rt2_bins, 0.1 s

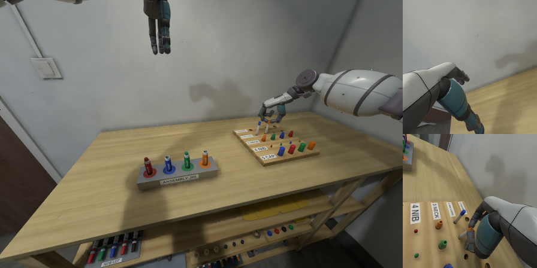R 715 -653 932, -1 0 -100, 82 58 -1, 1, tips 24 40 133, 28 69 136, 9 54 87. L 819 -144 1276, 0 0 -100, -100 0 0, 119, tips 22 14 152, 30 -130 154, 6 -130 154. Base. Camera 257 -37 1261, 78 -36 -52, -41 -91 0

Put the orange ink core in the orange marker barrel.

0 128 128 129 128 128 128 255 128 128 128 128 128 128 128 128 127 128 128 128 128 128 128 0 128 128 128 128 128 128 128 128 128 128 128 128
